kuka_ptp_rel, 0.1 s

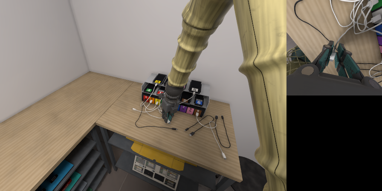R joints 146 -9 4 120 17 -22 150, 645 -130 93, 8 3 -100, 39 -92 0, 15. Torso joints 587. Base. Head 1 38. Camera 136 2 649, 79 1 -61, 2 -100 0

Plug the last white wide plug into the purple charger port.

PTP_REL {A1 -0.57, A2 2.90, A3 0.46, A4 -1.22, A5 -4.51, A6 -1.46, A7 -6.94}
GRIP(7.3)
